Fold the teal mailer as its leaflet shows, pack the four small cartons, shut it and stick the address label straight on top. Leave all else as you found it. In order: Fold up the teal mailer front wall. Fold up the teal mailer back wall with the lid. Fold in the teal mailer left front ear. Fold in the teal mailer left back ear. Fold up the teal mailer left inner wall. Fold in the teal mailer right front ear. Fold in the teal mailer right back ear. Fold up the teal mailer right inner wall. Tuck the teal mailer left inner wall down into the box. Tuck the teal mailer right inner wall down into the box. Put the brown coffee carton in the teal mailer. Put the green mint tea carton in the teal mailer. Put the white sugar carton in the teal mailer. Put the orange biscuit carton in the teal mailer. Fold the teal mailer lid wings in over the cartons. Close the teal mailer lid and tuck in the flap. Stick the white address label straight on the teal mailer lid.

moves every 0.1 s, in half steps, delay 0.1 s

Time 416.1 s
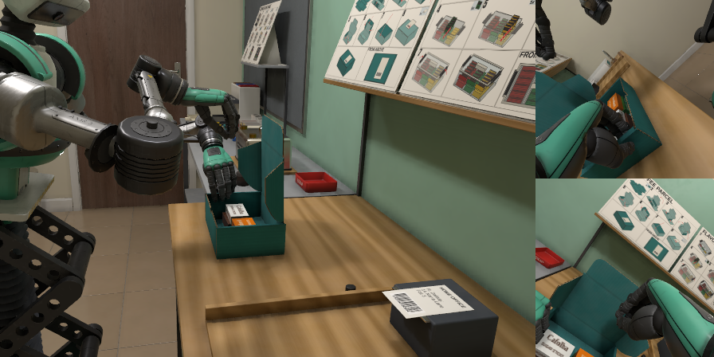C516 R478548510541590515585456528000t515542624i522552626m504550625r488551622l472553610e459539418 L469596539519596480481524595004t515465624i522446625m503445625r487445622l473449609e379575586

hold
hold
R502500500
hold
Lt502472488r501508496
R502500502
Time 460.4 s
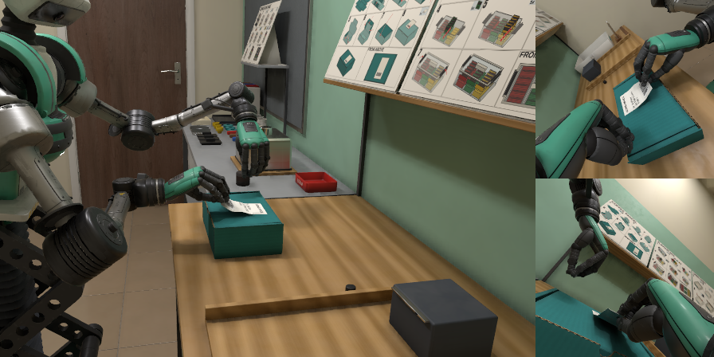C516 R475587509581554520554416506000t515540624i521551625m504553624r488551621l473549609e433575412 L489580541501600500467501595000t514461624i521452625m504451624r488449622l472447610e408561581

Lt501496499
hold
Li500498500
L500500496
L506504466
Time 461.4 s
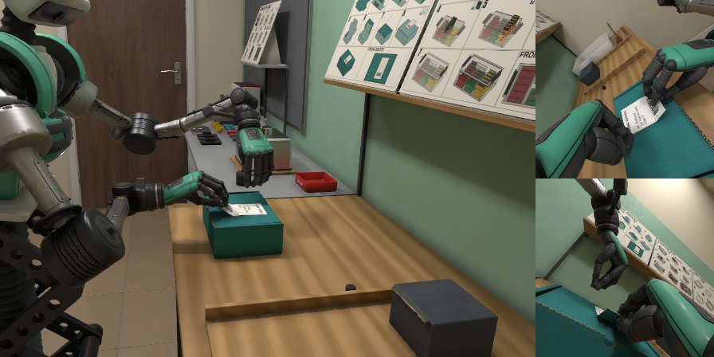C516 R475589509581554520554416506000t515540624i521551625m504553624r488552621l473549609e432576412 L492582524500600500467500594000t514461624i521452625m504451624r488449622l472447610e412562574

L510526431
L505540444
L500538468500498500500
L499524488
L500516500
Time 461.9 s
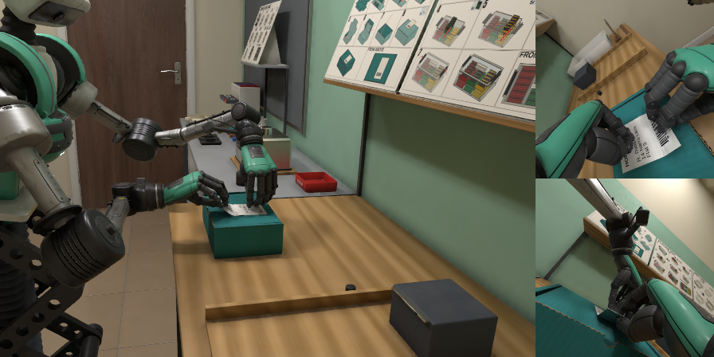C516 R475589509581554520554416506000t515540624i522551625m504553624r488553621l473549609e432576412 L493590510500600500466500594000t514461624i521452625m504451624r488449622l472447610e415565566

L500514502
L500512500t501492497i500500499m500501500
Lt502481492i500506496m500504498
Lt504471485i498512493m501507496
Lt504472486
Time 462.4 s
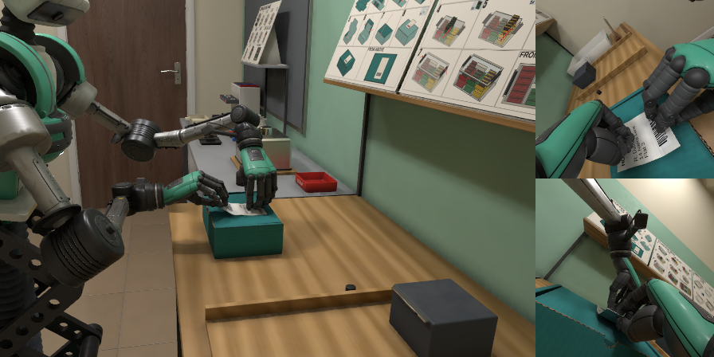C516 R475589509581554520554416506000t515540624i522551625m504553624r488553621l473549609e432576412 L493591510501600500466501594000t514458622i522452625m504452624r488449622l472447610e414565565

Rt501507498i499494498m500498499 Li496511494m501506497
R500496500t500502500i500498500m500499500 Lt503480490i495508497
Rt500499500i500501500m500501500 Lt503480490i496509496
R500496500t500499500r500502500l500502500 Li497511495
R500494500t500498500i500503500m500502500r500503500l500503500 Lt504480490
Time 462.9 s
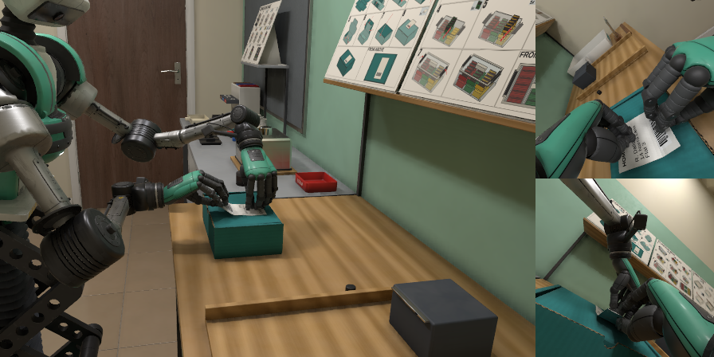C516 R475588509581554520554416506000t515539624i522551625m504553624r488553621l473549609e432576412 L494591510501600500466501594000t515451620i525455623m505451624r488449622l472447610e414566565

R500494500t500497500i500503500m500503500r500504500l500504500 Lt502484492i495506497m500506498
R498494500t500494499i500508500m500507500r500507500l500506500 Lt501492496i497503499m500503499
R488494497t500489499i500511500m500510501r500509500l500513500 Lt500500499i498499500m499501500
R479494493t501489499i500510500r500509501 Lt500506502i500496502m499499501
R471494492t501491499m500506501e496500496 L500508502t499506501i501496501
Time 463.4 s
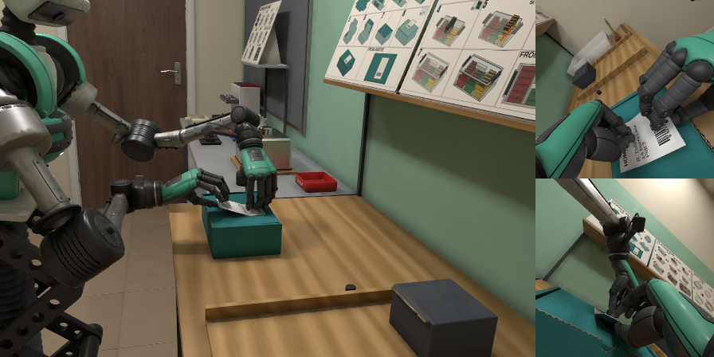C516 R474587508582554520554416506017t515530624i522561625m504562624r488562621l473560609e432576412 L493591510501600500466501594000t513452621i522454624m504451624r488449622l472447610e414566565

R464490494i499503501l500506500e496500496
R459476493t500497500e495502495 Lt499506501m500498502
R457466485t500499500e493502487 Li501496501m499497502
R481462457t500501501e499484458 Lt499505501i502494502m499497502
R515466427e501462426
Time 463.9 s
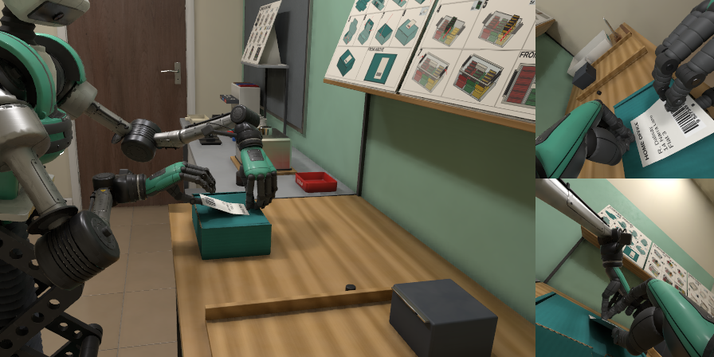C516 R465582505581554520554416506028t515523624i521566626m504566625r488566622l473568609e431576410 L493591510501600499466501594000t513454620i523454624m503452624r488449622l472447610e414565565

R538470414t500503500e501444407 Lt498505501
R545476413t499503500e495436407 Lt498505501i502495502m499496503
R552478416t499503500e492430412
R558480418t499503500 Lt498505501i502494502
R562482423 Li502494502
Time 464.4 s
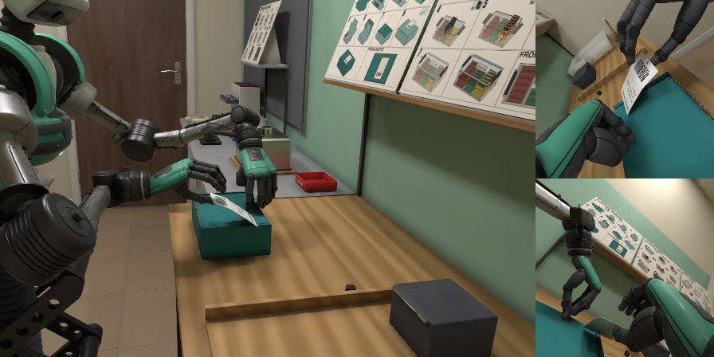C516 R475575484581554520554416506024t515527624i521566626m504566625r488566622l473568609e430562389 L493591510501600499466501594000t513455620i523453625m503452624r488449622l472447610e414565565

R564482423
R562482421t500501500
R555484424 Lt498505501
R534490452 Lt498505500
R514496482t501500500 Lm498495502
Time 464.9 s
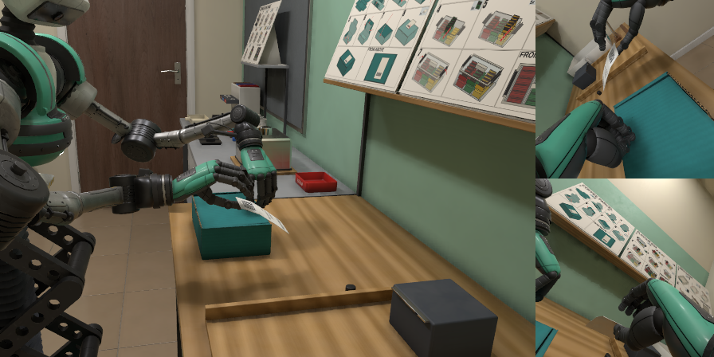C516 R490571464581555520554416506022t515529624i521566626m504566625r488566622l473568609e424543372 L493591510501600500466501594000t513456620i524452625m503452624r488449622l472447610e414566565

hold
Lm499495503
Lt499496499i501499500m499497502
R500500500t500499500 Lt501485494i499506497m499500500
L504510502t502475488i498512494m499503498
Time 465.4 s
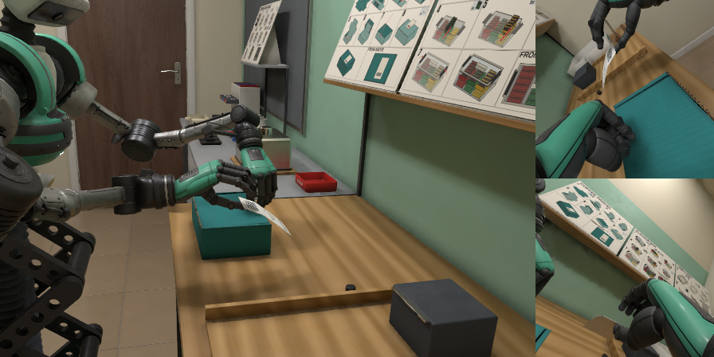C516 R491571463581554520554416506022t515529624i521566626m504566625r488566622l473568609e423541371 L493591510501600499466501594000t512459620i524452625m502451624r488449622l472447610e414566565

Rt500499501 L511510505t502480490i497510495m500502499
L519508508t500491496i497501499m500500501
L523508509t498506503i499496502m499497503
L525506509t497515506i499492504m499495504
L525508509i500494503
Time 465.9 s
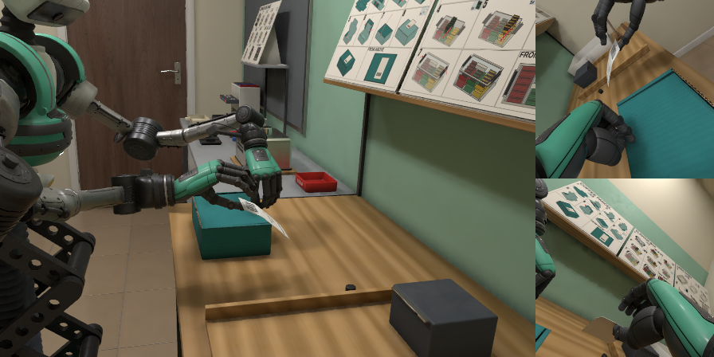C516 R490571463581554520554416506023t515527625i521566626m504566625r488566622l473568609e423541371 L497591511501600500466501594000t513447615i523455623m502453623r488449622l472447610e416564564

Rt500500499 L521504507
L511496505t497512504i501495502
L503480506i502496502
L497454512
R494498513 L489446525t497511504i502496501m500497501
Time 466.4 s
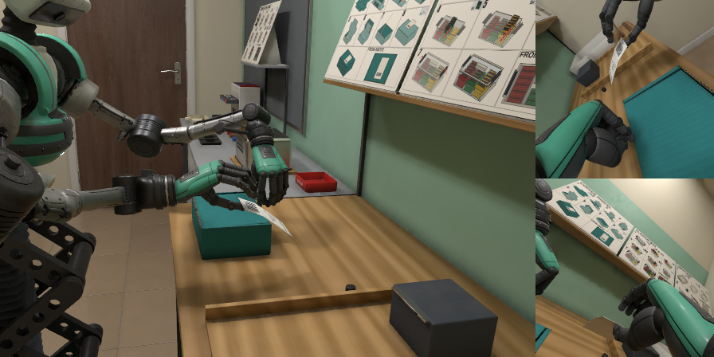C516 R491571464581555520555416506023t515527624i521566626m504566625r488566622l473568609e423541371 L500589513500600500466500594000t513450616i523453624m502451625r488449622l472447610e418561563

R487498543 L478464546
R482500566500498500500t499501500e537548543 L473484561
R481500576e540552553 L470494567t496519505i502493503m500496502
R481500576e538554557 L470496567t496518505
R479500576500498500500e533554562 L468494567
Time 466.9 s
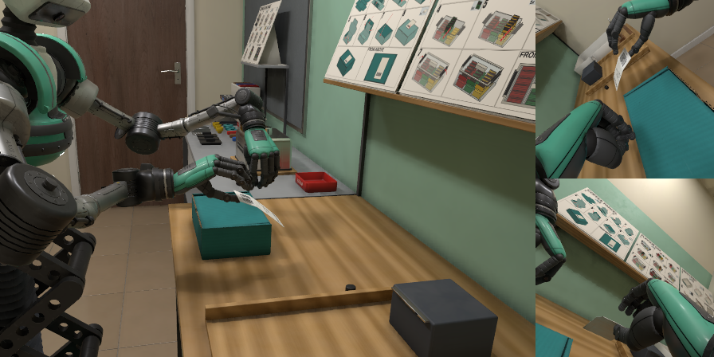C516 R488571475581554521554416507023t515528624i521566626m504566625r488566622l473568609e429550378 L495582524501600500466500594000t513452616i524451625m503451625r488449622l472447610e414561571

R479500576 L468496567t500507502i499500500
R479502576500498500500 L470494567t502502501m500501499
R479506576500498500500t501500500 L476496553t503505501i498502499
R479512574e518540571 L487498529t503493499i498507498m501504498
R481514572500496500500e516534570 L495500507t504482494i497513495m501507496
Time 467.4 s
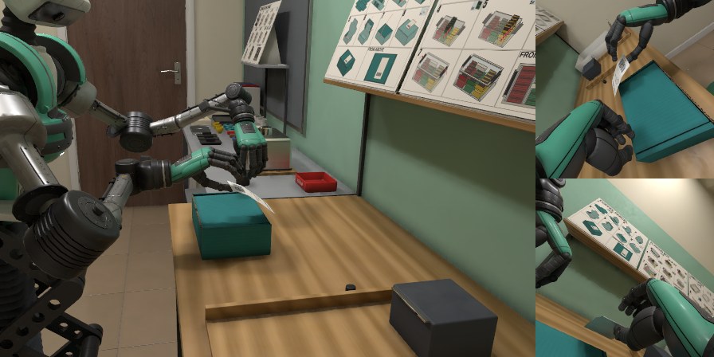C516 R482571496581554522554416507023t515528624i521566626m504566625r488566622l473568609e436563396 L487581541501600500466501594007t512470622i523448626m502448626r488449622l472447610e406563581

R481514572t500499500e512532570 Lt504472490i497516493m502509496
R485514561e505526559 Lt504478491
R490506533 Lt503489496i500507496m501503498
Lt503497499i504504498m500501499
Lt502506502i504499501m500498501
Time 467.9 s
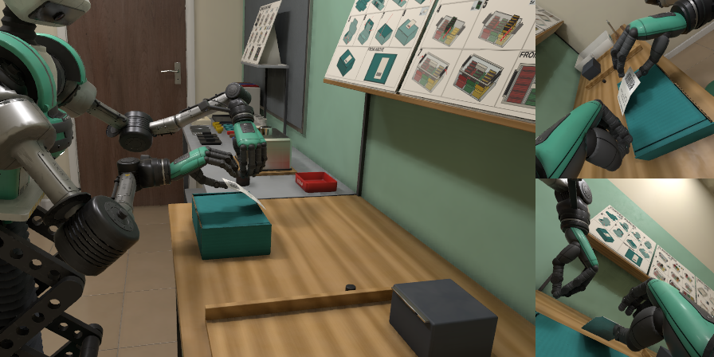C516 R478574510581554523554416508023t515527624i521566626m504566625r488566622l473568609e438570411 L487581542501600500466500594000t512458619i520453624m504452624r488449622l472447610e406562581

Lt501510503i500496502
hold
Lt501500500i500502499m500501499
Rt500501500 Lt502486496i499509497m500504498
R492498497 L496498498t502490497i499503498m500499499r499496501l499497501
